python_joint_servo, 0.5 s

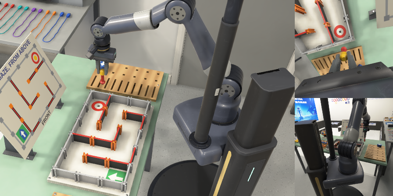R joints -54 44 68 0 68 -93, 369 433 151, 0 0 -100, 53 85 0, 23. Torso joints 507. Base. Camera -841 743 1168, 67 -30 -68, -35 -94 7
arm.servo_j([-0.949, 0.767, 1.191, 0.000, 1.184, -1.631])
arm.gripper.move(0.023)
torso.move(0.507)
base.move(0.000, 0.000, 0.000)

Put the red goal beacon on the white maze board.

arm.servo_j([-1.076, 0.811, 1.225, 0.005, 1.107, -1.507])
arm.gripper.move(0.000)
